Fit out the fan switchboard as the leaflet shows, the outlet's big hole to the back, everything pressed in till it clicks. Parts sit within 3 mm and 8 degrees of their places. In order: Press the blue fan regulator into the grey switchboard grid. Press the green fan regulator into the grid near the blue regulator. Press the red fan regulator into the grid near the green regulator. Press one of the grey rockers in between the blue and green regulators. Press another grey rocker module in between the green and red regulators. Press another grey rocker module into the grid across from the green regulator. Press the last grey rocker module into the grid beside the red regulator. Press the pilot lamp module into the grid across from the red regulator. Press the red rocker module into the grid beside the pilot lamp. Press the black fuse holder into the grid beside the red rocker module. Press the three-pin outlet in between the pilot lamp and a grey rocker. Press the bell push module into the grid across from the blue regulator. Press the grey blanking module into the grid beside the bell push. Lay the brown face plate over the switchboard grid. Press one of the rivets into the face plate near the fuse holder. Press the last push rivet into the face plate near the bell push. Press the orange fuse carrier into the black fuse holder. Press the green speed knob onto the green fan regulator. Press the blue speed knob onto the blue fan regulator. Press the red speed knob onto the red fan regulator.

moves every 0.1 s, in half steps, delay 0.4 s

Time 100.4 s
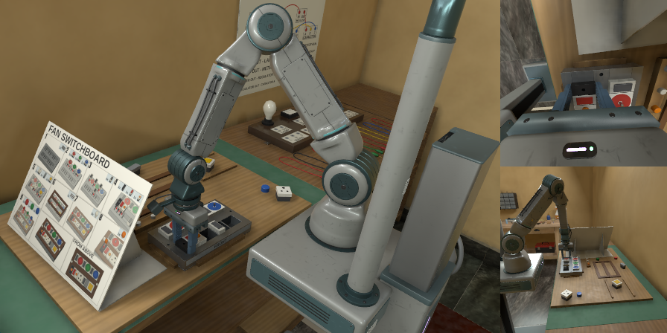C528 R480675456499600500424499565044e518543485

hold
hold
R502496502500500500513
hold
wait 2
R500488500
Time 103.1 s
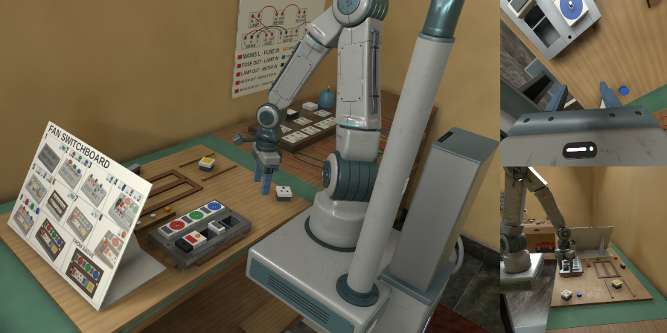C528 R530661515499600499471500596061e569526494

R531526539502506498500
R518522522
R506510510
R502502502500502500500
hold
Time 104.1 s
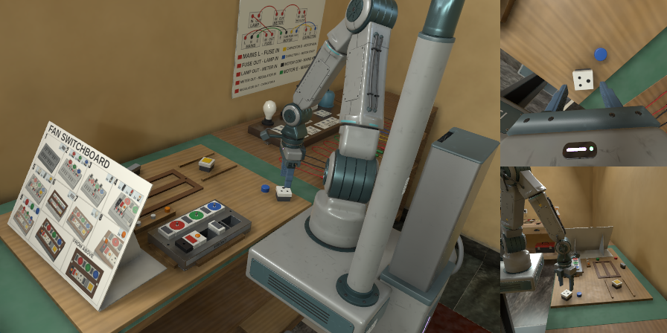C528 R549668538500600500488500599061e579532508

R500526498
R500518500
R500512500
R500506500
hold
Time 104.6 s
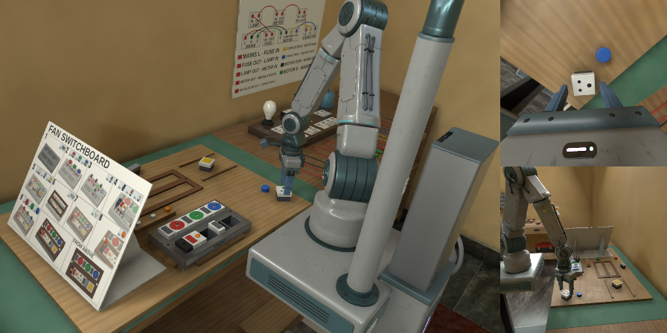C528 R549675538500600500488500599061e575536514

hold
R500500500500500500460
R500500500500500500460
R500500500500500500460
hold
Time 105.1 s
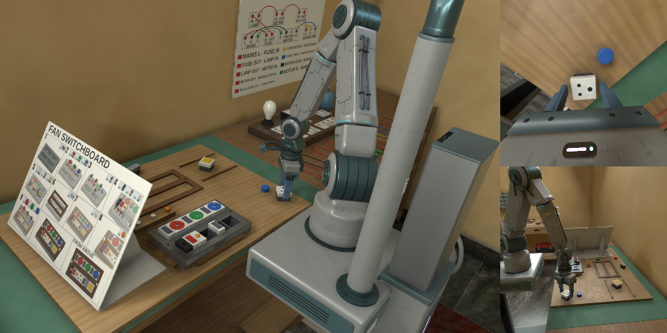C528 R549678538500600500488500599061e573538517

hold
R500500500500500500460
R500496500500500500490
R500476500500500500490
R498452498500498500490
R486434484500494500500
R469432463500488500500
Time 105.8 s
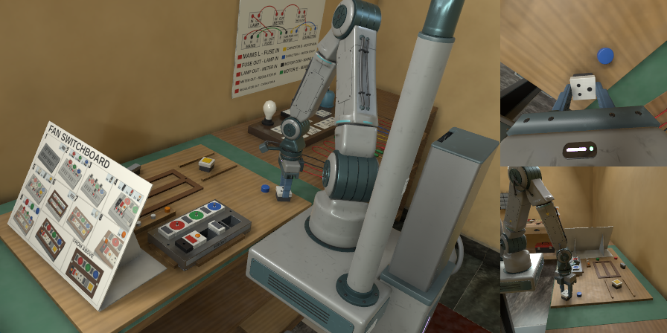C528 R549678538500600500488500599044e573538517

R451444443500482500500
R439460429500478500500
R433474423500474500500
R431482419498472500500
R430486417498472502500
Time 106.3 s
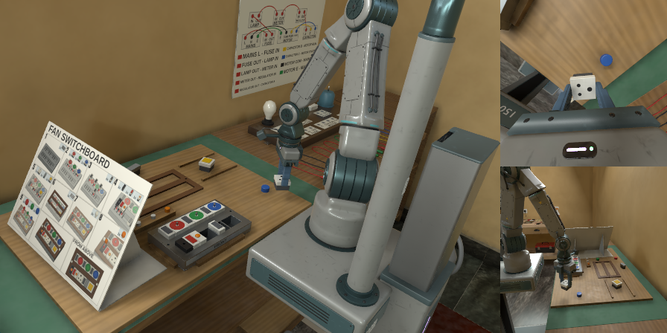C528 R545664532500600500482500598044e577530504

R429490419498470502500
R430494417498470502500
R430498417500470500500
R430500417500470500500e460508505
R430504417498472500500
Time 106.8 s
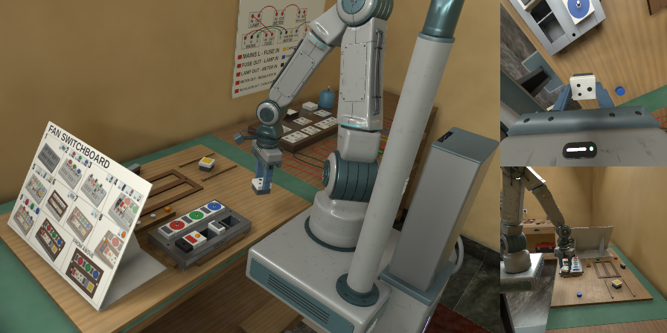C528 R527658511500600500458500591044e569525491

R429508421498474502500
R431512421498476502500
R439516429500480500500
R449520439500484500500
R463524455500490500500
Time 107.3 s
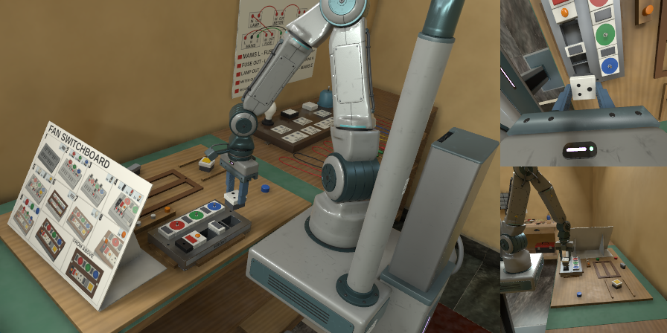C528 R508658488500600500435500576044e559526490

R477524472500494502500
R488516486
hold
hold
hold
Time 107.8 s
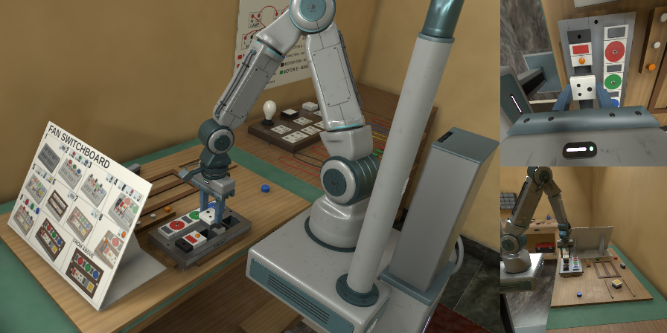C528 R494663472500600500425500566044e541532491

hold
R500510502500502498500
R502520502
R500522500
R500518500
R502514500
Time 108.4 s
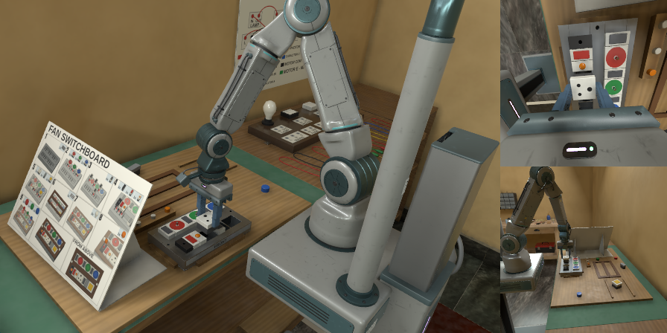C528 R493665471499600500424499565044e538533491

R500514500
R500514500
R500514500
R502514500
R502514500
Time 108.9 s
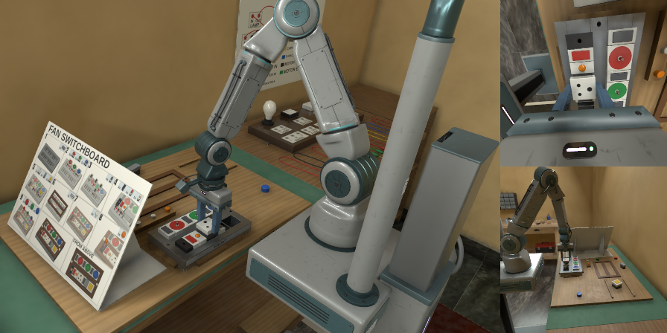C528 R494670471500600500425500566044e534535491

R502516500
R500516502
R500514500
R502516500
R502518500
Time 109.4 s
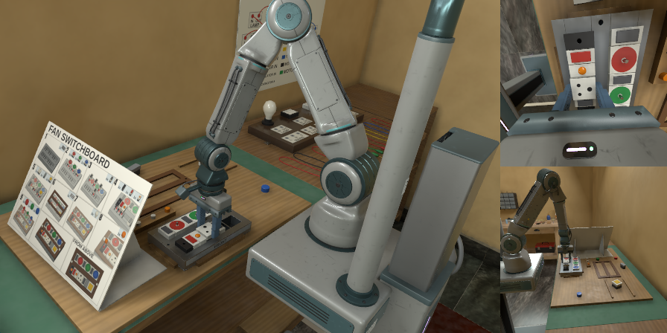C528 R494674471500600500425500566044e530537491

R502516502
R502508502
R502498502
R502496500
hold
